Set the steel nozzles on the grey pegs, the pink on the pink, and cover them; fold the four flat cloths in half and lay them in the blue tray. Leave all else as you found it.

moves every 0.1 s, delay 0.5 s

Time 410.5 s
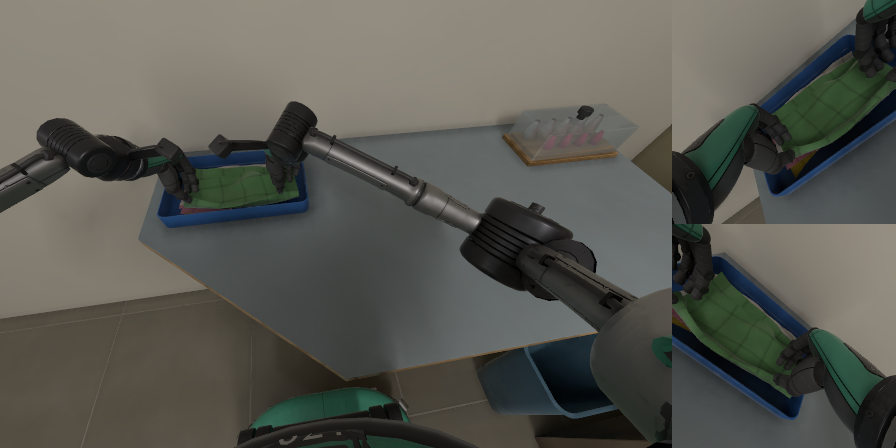C552 R468603357491600498470499595014t515532625i521561626m504562625r487560621l472562609e557570299 L422603350508600501503501400017t515469625i521437626m504437626r488438621l473436609e381554248 E491546

R500483499l500508500 L501484498
R500481500 L500482499
R500480500 L500480500
R500480499e499491506 L500480500
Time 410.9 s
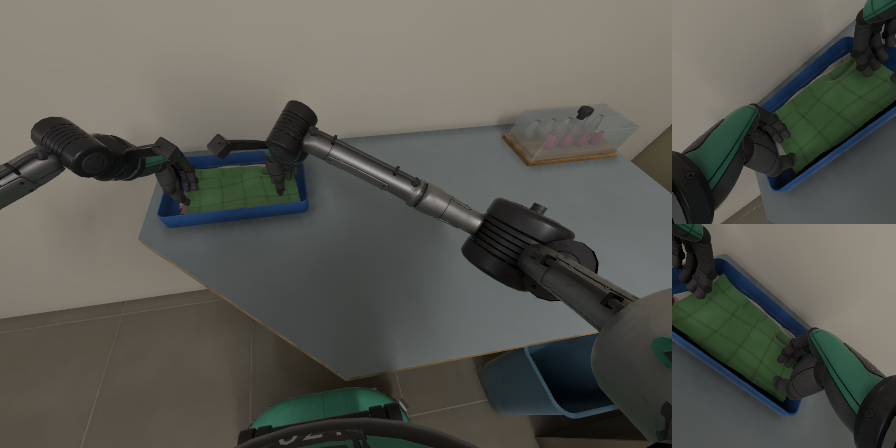C552 R468601356491600498470499595023t515528624i521566626m504566625r487567622l472569609e557570299 L422601349508600501503501400026t515473625i521433626m504433626r488432622l472430609e380553248 E491546

R499483500e499491506 L501484500
R500488500 L500488500
R500494500 L500493500
hold
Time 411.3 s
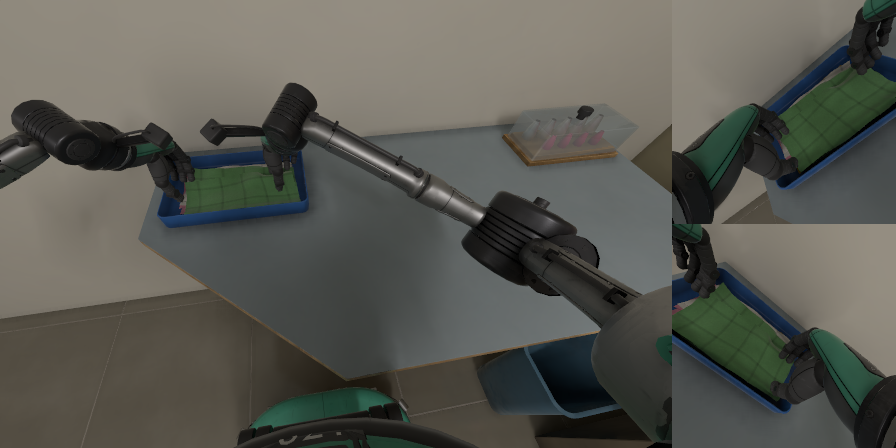C552 R468594356491600498470499595039t514520624i521574626m504574625r487575622l472576609e557568300 L422594348508600501503501400040t515481625i521425626m504426626r488425622l472423609e380551248 E491546

hold
hold
Lt500506501i500491500m500496500r500499500
Lt499524500i500472496m500482499r500490500l500496499
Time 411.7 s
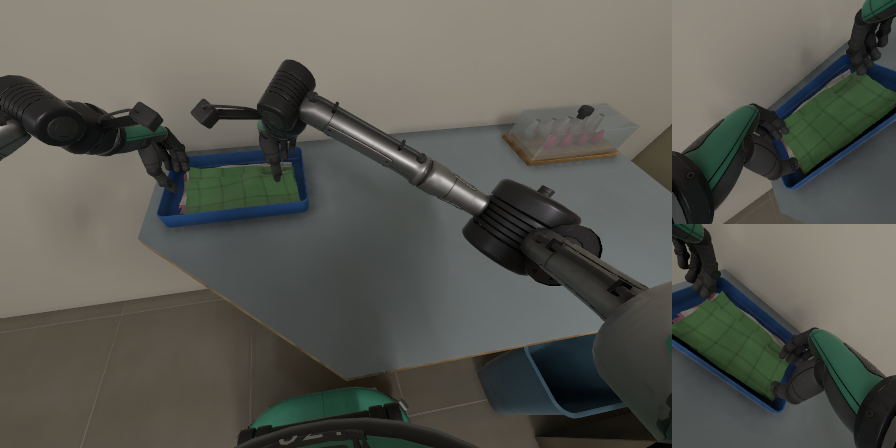C552 R468588355491600498470499595039t514520624i521574626m504574625r487575622l472576609e556565302 L423589348508600501503501400040t515481625i521425626m504426626r488425622l472423609e380550248 E491546

Lt500543491i500457488m500466494r499471497l499483497
Lt500544484i500460485m500454485r500459490l498470490
Lt498531483i500475487r500462486l496462479
Lt500514489i500487491r501477489l499473481
Lt501505495m500492494r500487492l501487489
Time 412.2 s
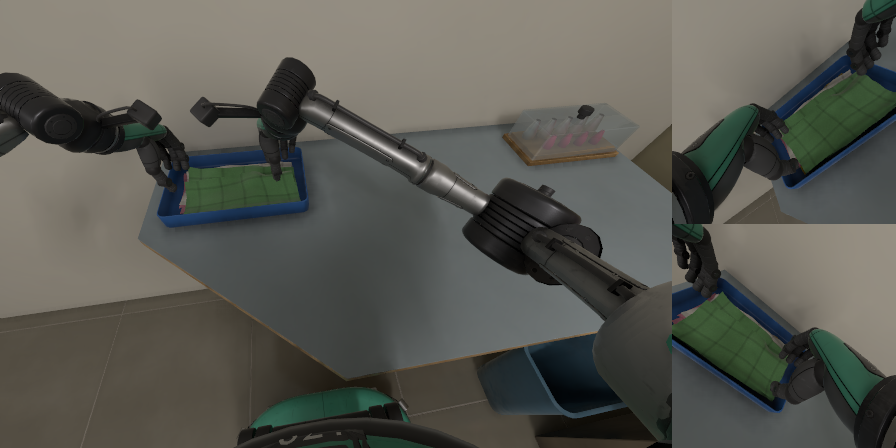C552 R468588355491600498470499595039t514520624i521574626m504574625r487575622l472576609e556565302 L422589348508600501503501400048t515485625i521420626m504423626r488424622l472423609e379550248 E491546

Lt502502498r500493495l501494494
Ll500496496
L501503498t500501499l499497496
L502507496499500500500
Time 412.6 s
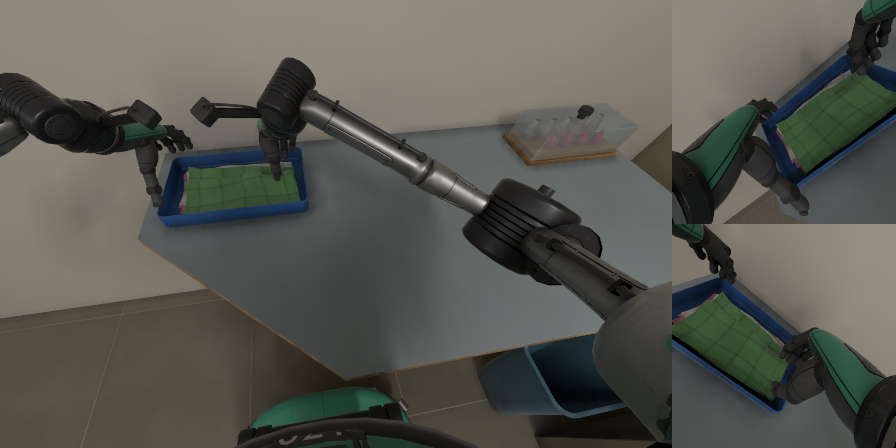C552 R468588355491600498470499595039t514520624i521574626m504574625r487575622l472576609e556565302 L422589348508600501503501400096t514533610i521374610m504375612r487379611l469386594e379550248 E491546

L503512494498499501500
L504515492498499501500
L505518491497498502500
L504520490497498502500e500501499
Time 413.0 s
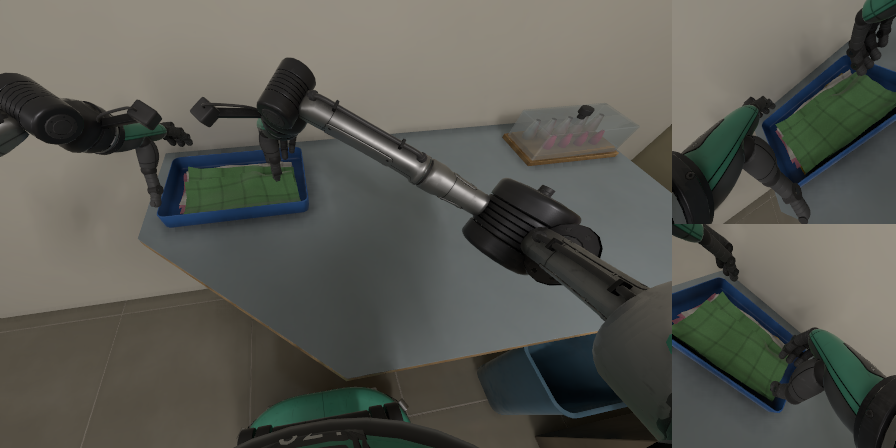C552 R468588355491600498470499595039t514520624i521574626m504574625r487575622l472576609e556565302 L423589348508600501503501400096t515536607i521370607m504370608r487370604l470376584e379550248 E491546

L504519492
L503517494498499501500
L502516496
L501515498
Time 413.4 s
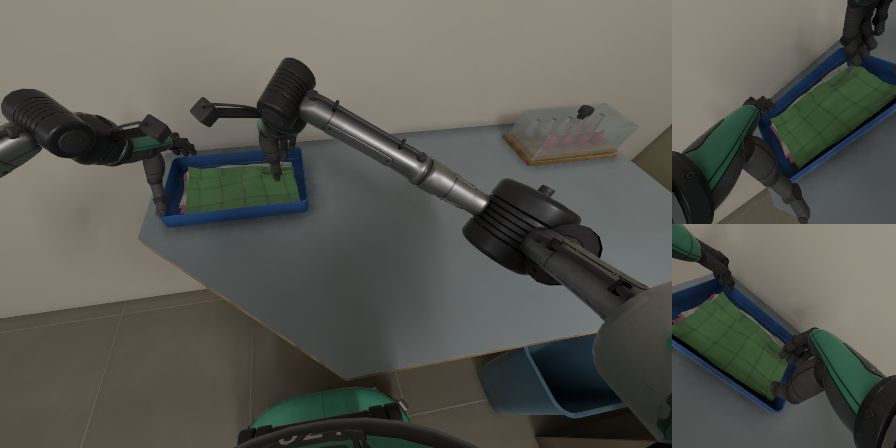C552 R468588355491600498470499595039t514520624i521574626m504574625r487575622l472576609e556565302 L424595345507600498504498400096t515537607i521370607m504370608r487370604l470377586e380551247 E491546

L500514499
L500513500
L500511500
L500508500
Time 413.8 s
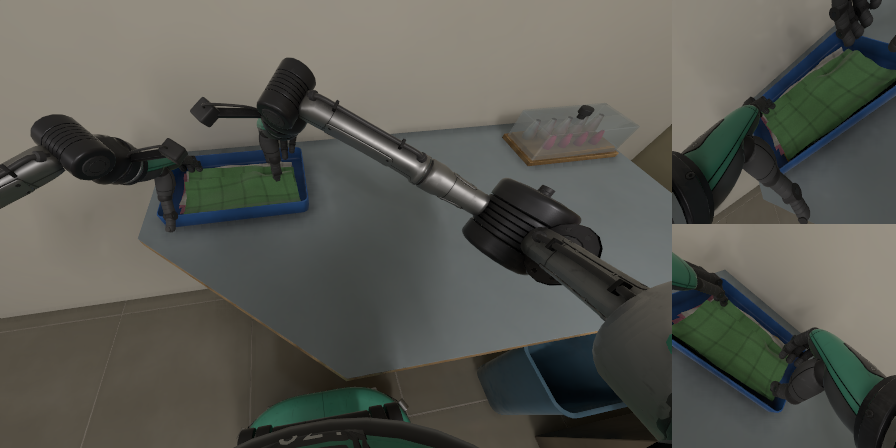C552 R468588355491600498470499595039t514520624i521574626m504574625r487575622l472576609e556565302 L425603342505600495506495400096t515537607i521370607m504370608r487370604l470377586e380552247 E491546

L501506500
L500505500
L500504501
L500503501
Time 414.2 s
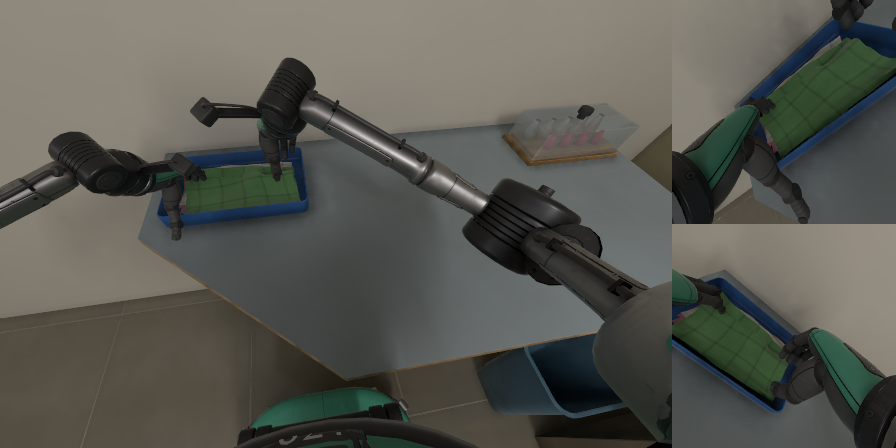C552 R468588355491600498470499595039t514520624i521574626m504574625r487575622l472576609e556565302 L425608342505600495506495400096t515537607i521370607m504370608r487370604l470377586e380554247 E491546

L500501502
L500500503
L500499504
L500499503
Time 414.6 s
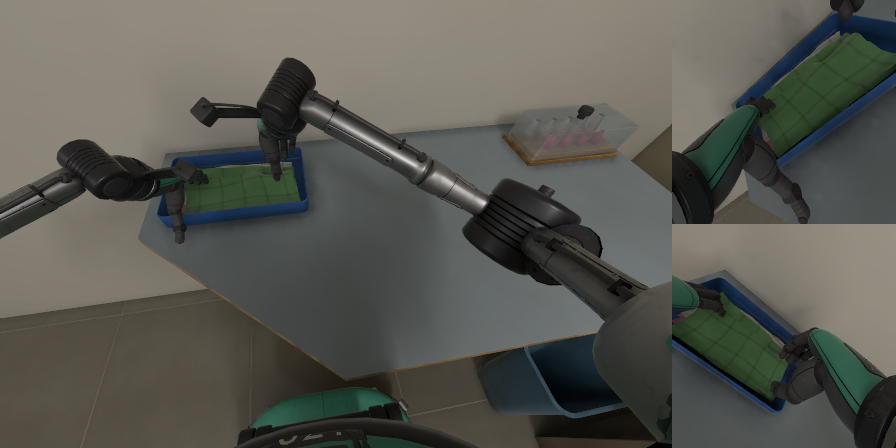C552 R468588355491600498470499595039t514520624i521574626m504574625r487575622l472576609e556565302 L425610342505600495506495400096t515537607i521370607m504370608r487370604l470377585e381555247 E491546

L500499503
L500498503
L500498503
L500499503
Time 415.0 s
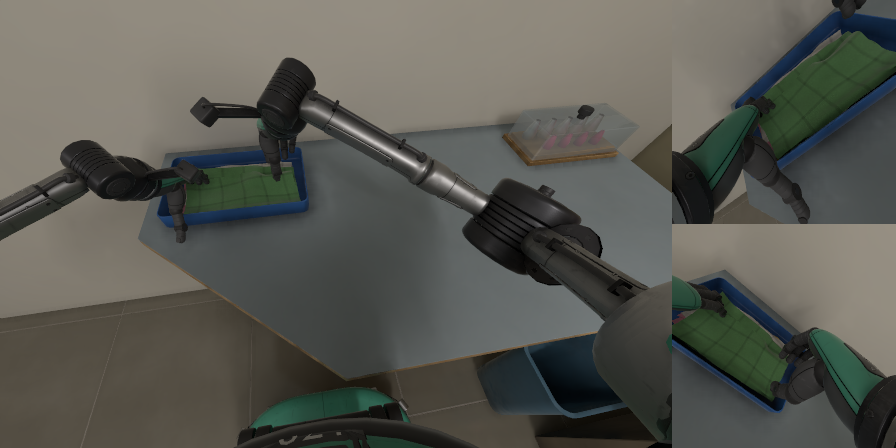C552 R468588355491600498470499595039t514520624i521574626m504574625r487575622l472576609e556565302 L425611343505600495506495400096t515537607i521370607m504370608r487370604l470376585e381555247 E491546

L500499503
L499499504
L499498504
L500498503
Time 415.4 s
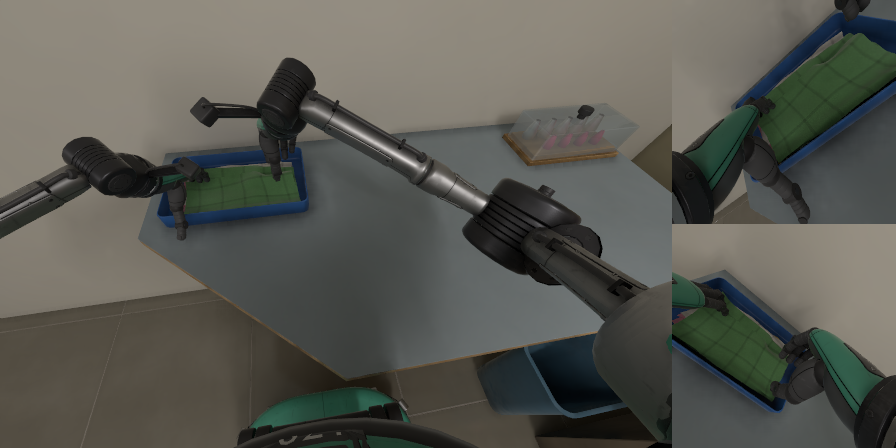C552 R468588355491600498470499595039t514520624i521574626m504574625r487575622l472576609e556565302 L425610345505600495506495400096t515537607i521370607m504370608r487370604l470376585e382555248 E491546

L500499503
L500499503
hold
L500499501
